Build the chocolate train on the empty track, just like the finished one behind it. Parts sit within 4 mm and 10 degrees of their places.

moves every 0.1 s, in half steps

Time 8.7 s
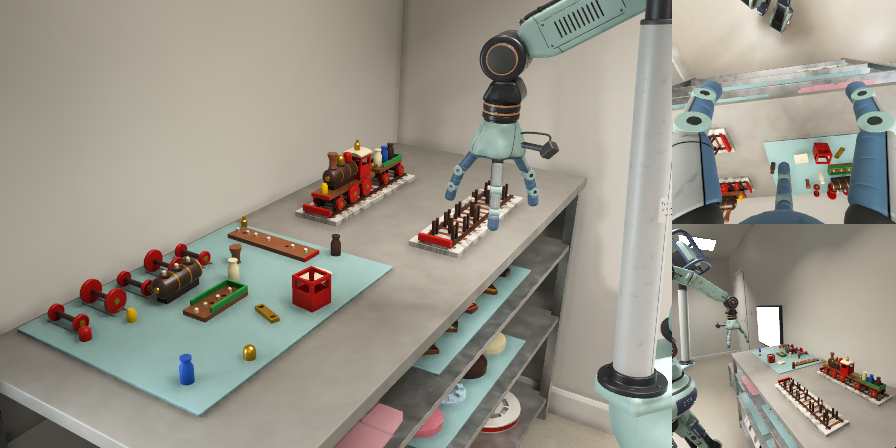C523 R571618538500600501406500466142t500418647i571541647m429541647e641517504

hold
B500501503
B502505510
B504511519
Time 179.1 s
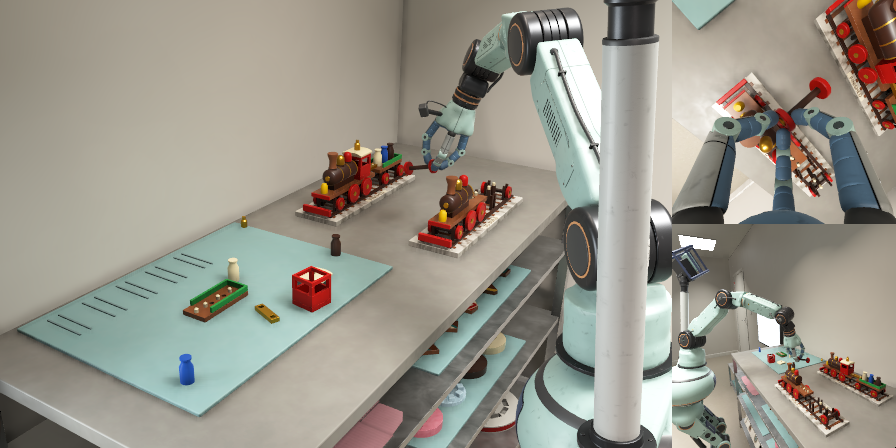C523 R564633644466594512518494598017t500484646i516509646m486507646e590553552

R591488559513498506500
R589490560516498507500
R588490558518496506500
R589490560519494505500
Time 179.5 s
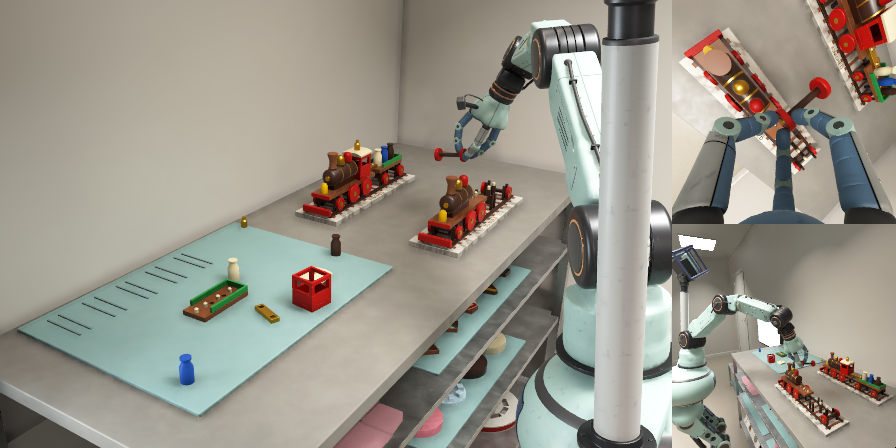C523 R584630657462590520516485598017t500484646i516509646m486507646e601560559

R589494560521494503500
R584512556523494502500
R578534550523494502500
R559564539519494500500
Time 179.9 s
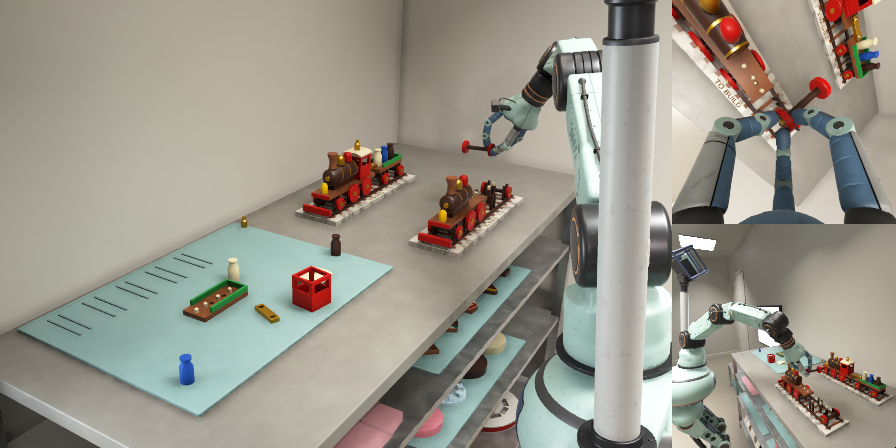C523 R603632669458585532511470595017t500484646i516509646m486507646e613572564

R537586526513496499500
R518590514
R505582504
R500562500
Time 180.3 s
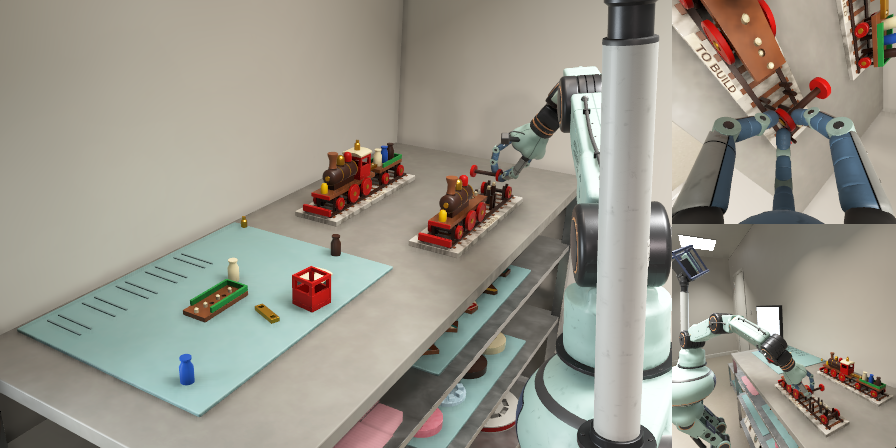C523 R608651673458583536509464593017t500484646i516509646m486507646e616582568

R500540500
R500520500
hold
hold
hold
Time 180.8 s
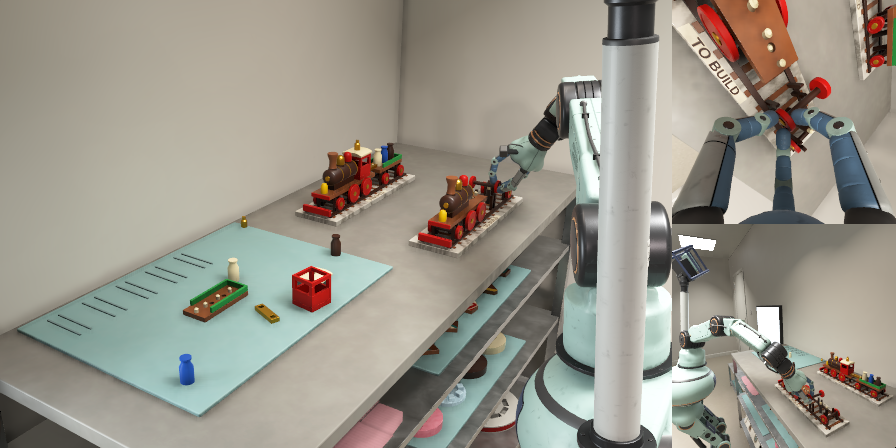C523 R608657673458583536510464593017t500484646i516509646m486507646e616584568

hold
R500508500
R500516500
R500520500
R501520502
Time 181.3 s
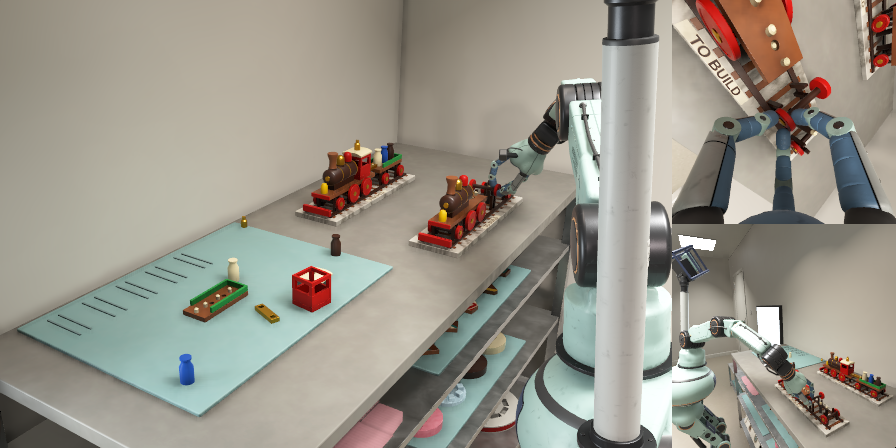C523 R608659673458583536509464593017t500484646i516509646m486507646e616585569

R500520500
R500520500
R500518500
R500516500
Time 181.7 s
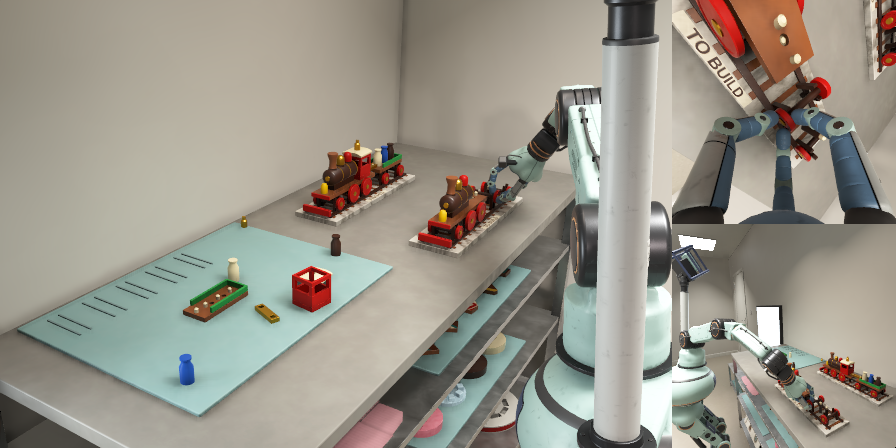C523 R608664673458583536510464593017t500484646i516509646m486507646e616588569

R500510500
hold
hold
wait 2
Rt500499500m501500500
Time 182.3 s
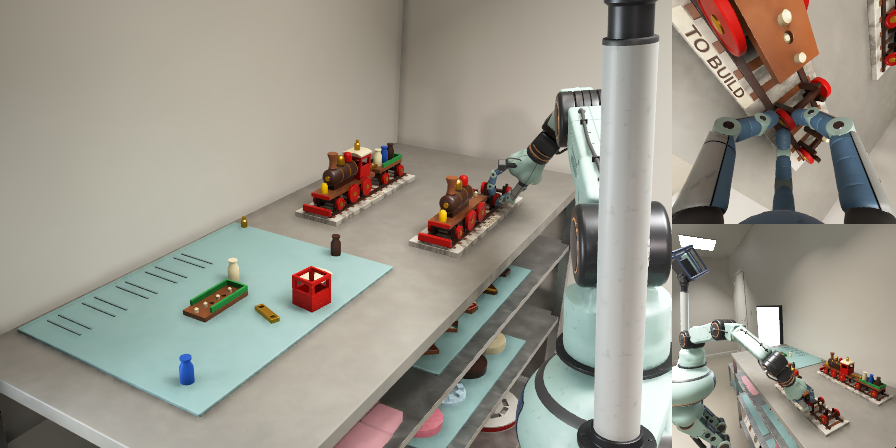C523 R608665674458583536510464593017t500484646i516509646m486507646e616588569

Rt500496500i500501499m498502500
Rt500493501i503502500m495504501
Rt500493501i505503501m494505501
Ri504502501
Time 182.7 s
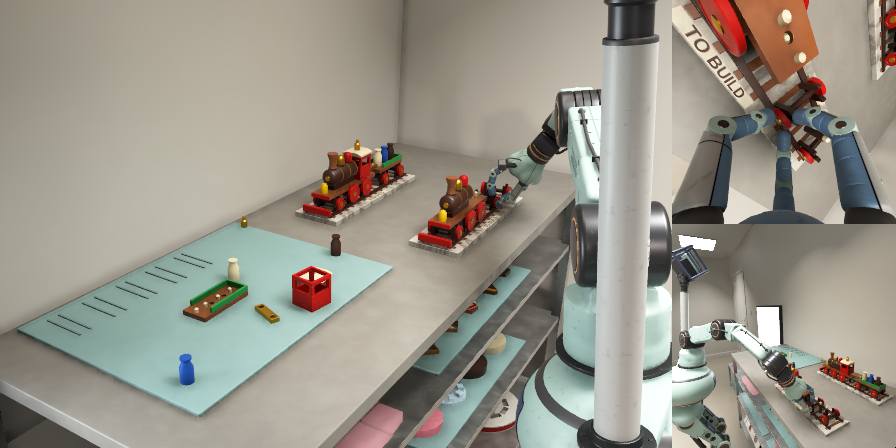C523 R608665673458583536510464593026t500478647i518510646m482510647e616588569

Rm497502500
hold
hold
hold
hold
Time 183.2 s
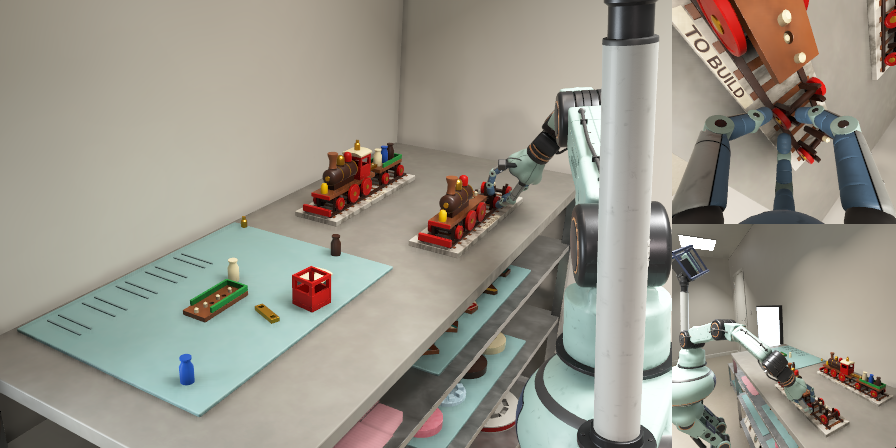C523 R608665673458583536510464593031t500476647i520511647m480512647e616588569

R500484500
R500468500
R500446500
R500424500
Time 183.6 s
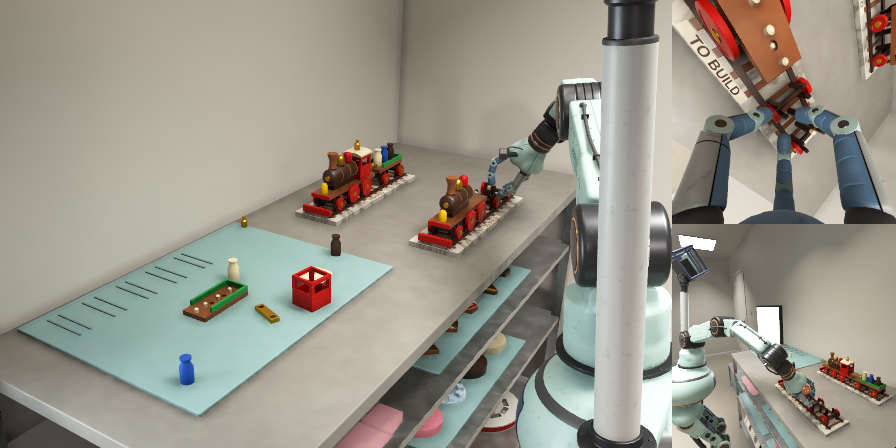C523 R608656674458583536510464593031t500476647i520511647m480512647e616585569

R497406499
R496396498
R493392497
R488396491496500500500t500495500i505503500m495502500
